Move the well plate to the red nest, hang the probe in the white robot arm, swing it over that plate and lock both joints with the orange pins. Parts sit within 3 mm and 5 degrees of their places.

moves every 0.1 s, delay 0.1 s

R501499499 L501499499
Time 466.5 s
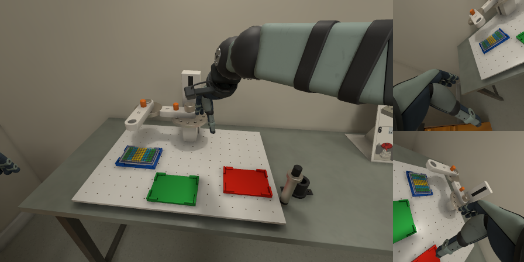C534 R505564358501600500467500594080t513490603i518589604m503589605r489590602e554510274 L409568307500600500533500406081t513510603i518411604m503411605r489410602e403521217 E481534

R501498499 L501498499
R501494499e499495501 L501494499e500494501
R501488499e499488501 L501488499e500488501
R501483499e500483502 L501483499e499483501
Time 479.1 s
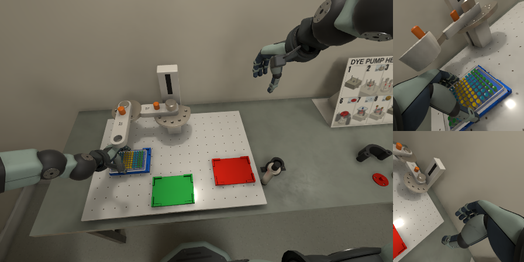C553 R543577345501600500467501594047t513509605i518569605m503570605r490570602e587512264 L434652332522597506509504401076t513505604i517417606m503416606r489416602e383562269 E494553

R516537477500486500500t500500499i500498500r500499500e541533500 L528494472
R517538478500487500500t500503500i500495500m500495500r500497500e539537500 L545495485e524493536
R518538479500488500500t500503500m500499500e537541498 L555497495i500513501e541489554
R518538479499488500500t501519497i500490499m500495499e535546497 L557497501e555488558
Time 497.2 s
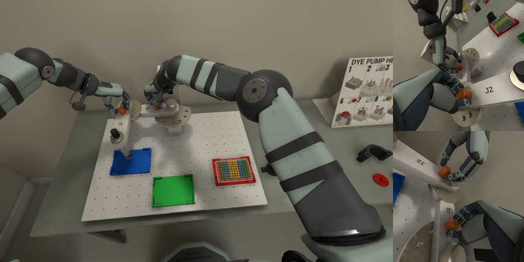C553 R462624375503600504418500557023t512521604i518557605m503556605r490556602e529555310 L433616363500600501416500445022t513478604i517443605m503445605r489445602e399555285 E494553

Rt500504500i500496500m500495500r500494500 Lt500496500i500504500m500505500r500506500
Rt500504500i500496500m500495500r500494500 Lt500501500i500504500m500500499r500506500
Rt500499500i500501500m500495500r500494500 Lt500496499i500502499m500501499r500502500
Rt501505498i500497499m500499499r500498500 L501499499t501486496i500506498m500504498
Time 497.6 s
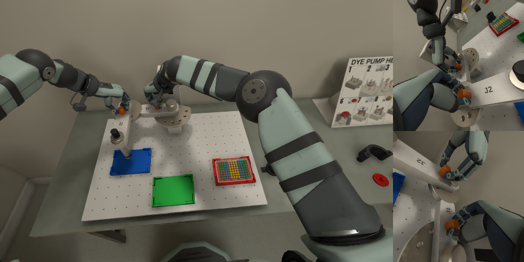C553 R462624375503600504418500557017t512523605i518554605m503551606r490548603e529556310 L434617363500600501416500445018t513477605i517446605m503447605r489452603e399556285 E494553

Rt501515496i500492498m501497498 Lt502478493i500509497m500506498
Rt502518494i499491497m501497497 Lt501484495i500508498
Rt501516495m500495498 Li499509497r500501500
R501499498t501516495i499490497m500494498r500499500 Lm501507498
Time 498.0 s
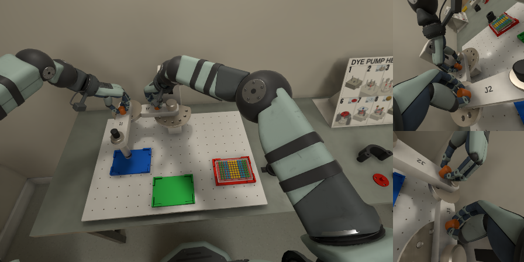C553 R462624375503600504418500557014t513525604i518554605m504551605r490547603e529556310 L434617363500600501416500445015t513474604i518446605m503447605r489452602e399556285 E494553

hold
hold
hold
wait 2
R501491498 L502494499
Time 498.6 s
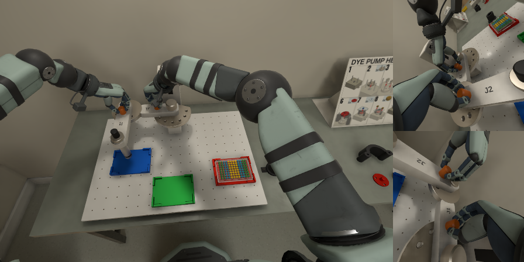C553 R462624375503600504418500557014t513525604i518554605m503551605r490546602e529556310 L434617363500600501416500445015t513474604i517446605m503448605r489453602e399556285 E494553

R501483498 L502489498
R502476498 L502488498
R503474498 L501489498
R503472498 L499493497
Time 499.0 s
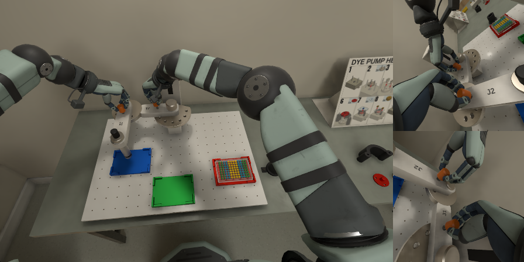C553 R462619375503600504418500557014t513525604i518554605m503551605r490546602e530552309 L434613363500600501416500445015t513474604i517446605m503448605r489453602e400554285 E494553

R507473496499502501500 L496498496500498500500
R521478487498506501500 L493500495500496500500
R537485479498511502500 L491499493500495500500t500484494i500510497
R548490478498513503500t501516495i500489497e554478499 L491499490500493501500t500483494i500512496m500508497
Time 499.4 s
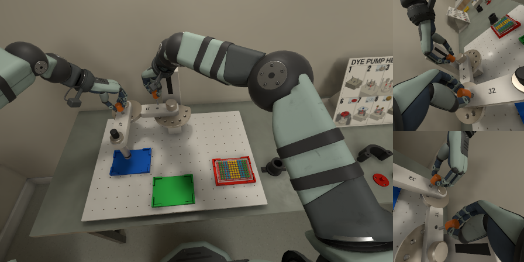C553 R466608372503600503420500560014t513525604i518554605m503551605r490546602e535544307 L432612362500600501418501443015t514474604i517446605m503447606r489453602e398553283 E494553

R553494484498513502500t501519494i500488496m501493497e552487498 L492499488500491501500t500481493i500514496e488506490
R554499495498512501500t501521492i499486495e544494497 L493499487500490500500t501480492m500509496
R554502505499512500500t501522492m501492496e537499497 L494499486500489500500
R552504515499512499500m500492496 L496499484500488500500i499514495
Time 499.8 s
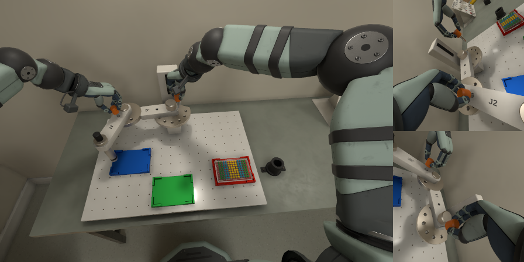C553 R487606367499600500433499575014t513526604i518554605m504551605r490546602e557536306 L429612359500600501425501434014t513473604i518446605m503447606r489453602e392555278 E494553

R549504524500512499500t502521492 L499499481500488500500
R542503532500513500500 L502499478500488501500
R532502534500512500500 L506499475499487501500
R522501528500509500500 L511499472499487500500
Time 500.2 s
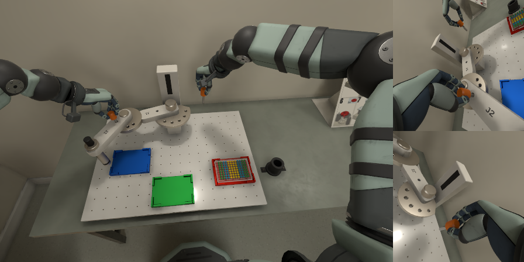C553 R506607375500600500446500584013t512526604i518554605m503551605r490546602e566538305 L429612353501600502436502424014t512472604i519445605m502447605r489453602e386557270 E494553

R513500518500506499500 L516499469500488500500
R506500508 L522499467500489501500
R502499501501501500500 L528499467500490500500
L534500470499491500500
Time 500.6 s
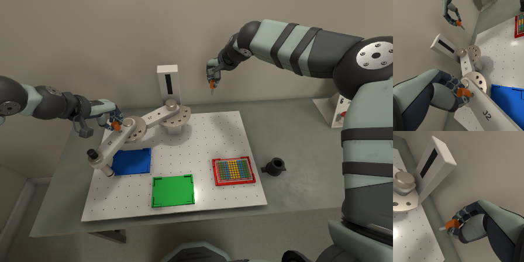C553 R515608386500600499457501590013t512526604i518554605m503551605r490546602e564541307 L437612340500600502452502412014t513473604i519445605m502447605r489453602e383556265 E494553

L539500473499492500500e514491519
L543499478499494500500
L547500482499495500500
L548499487
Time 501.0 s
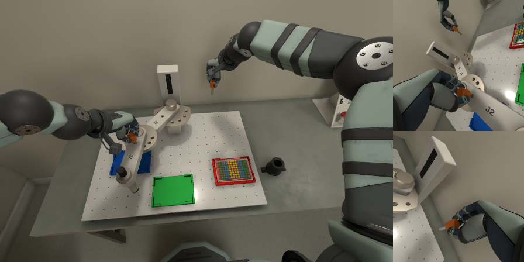C553 R515608387500600500457500590013t512526604i518554605m503551605r490546602e564541308 L453612330500600502463502407014t513473604i518445605m502448605r489453602e388552271 E494553

L549499490
L549499494e542487531
L549499498e545491529
L546499502e545493525
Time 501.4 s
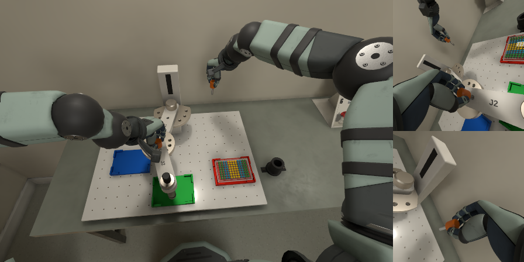C553 R515608387500600500457500590013t512526604i518554605m503551605r490546602e564541308 L474612326500600501465501406014t512473604i518446605m502448605r489453602e405544285 E494553

L544499506e543495520
L540500509e540499517
L537500511
L532499513
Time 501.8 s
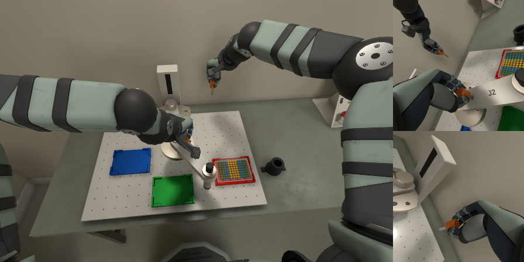C553 R515608387500600500457500590013t512526604i518554605m503551605r490546602e564541308 L490612328499600501465501406014t512473604i518446605m502448605r489453602e424541294 E494553

L527499513500500499500
L522499512
L517500510t503481493i498515494m502509496
L512500507
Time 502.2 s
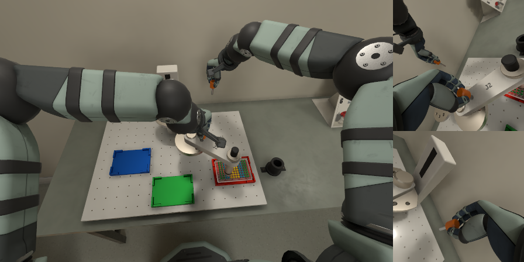C553 R515608387500600500457500590013t512526604i518554605m503551605r490546602e563541308 L505612335500600501466501406014t512473604i518446605m502448605r489453602e436541297 E494553

L507499504
L503499501
hold
Li500514495
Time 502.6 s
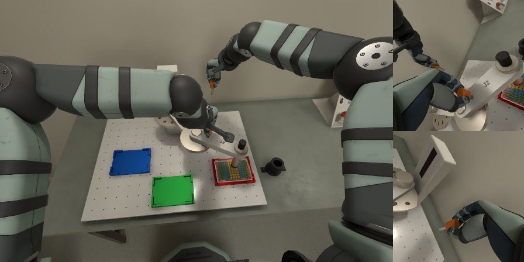C553 R515608387500600500457500590013t512526604i518554605m503551605r490546602e564541308 L508612338500600501466501406014t513474604i517446605m503448605r489453602e440542298 E494553

hold
hold
hold
R499499498
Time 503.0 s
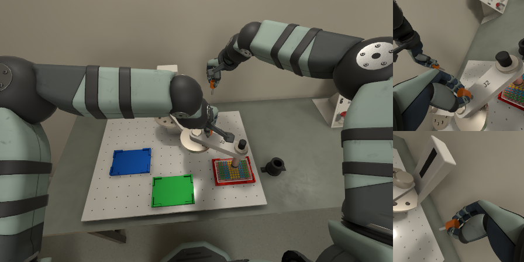C553 R515608387500600500457500590013t512526604i518554605m503551605r490546602e564541308 L509612338500600501466501406014t513474604i518446605m504448605r489453602e440542298 E494553

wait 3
L500503498
L500506498
L500509498
L500510498
